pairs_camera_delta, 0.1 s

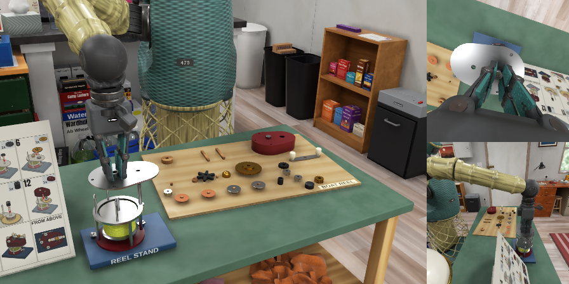R -206 53 908, -2 90 43, -91 17 -39, 14. Camera 631, 2 -91 -42

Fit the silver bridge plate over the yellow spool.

position x=+0 y=+2 z=+2 rotation rx=+0.3 ry=+0.0 rz=+0.1 grip=-8
